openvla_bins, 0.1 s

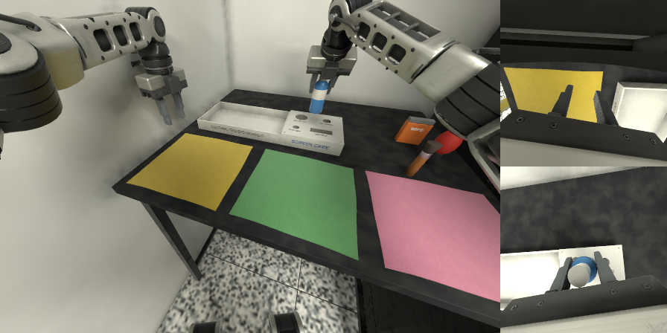R 219 -244 543, 10 34 93, 98 13 -15, 39. L -223 -146 511, 0 74 67, 50 -58 64, 40. Base. Head -5 42. Camera 1122, 0 -74 -67

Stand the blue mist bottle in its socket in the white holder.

117 127 132 127 126 126 50 128 128 128 128 128 128 92 128 128 128 128 128
